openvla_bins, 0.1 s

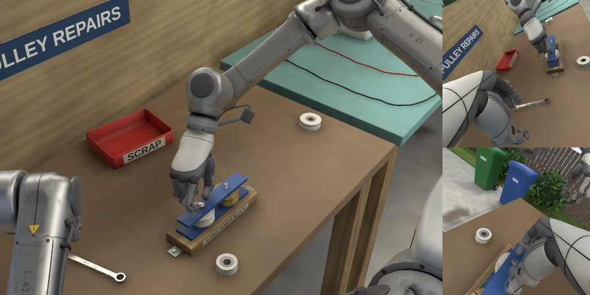R -41 114 1128, 9 84 53, -47 51 -72, 12, tips 16 30 122, 18 71 123, 7 47 80, -11 44 71. L -255 163 894, -1 79 62, -8 61 -79, 47, tips 13 -19 134, 26 -82 135, 6 -82 135, -11 -44 71. Base. Camera 861, 1 -79 -61

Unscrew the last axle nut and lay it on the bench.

128 128 128 127 159 152 30 128 128 128 128 128 128 128 128 128 128 128 128 128 128 128 128 128 128 115 128 128 128 128 128 128 128 128 128 128 128 128 128 128 128
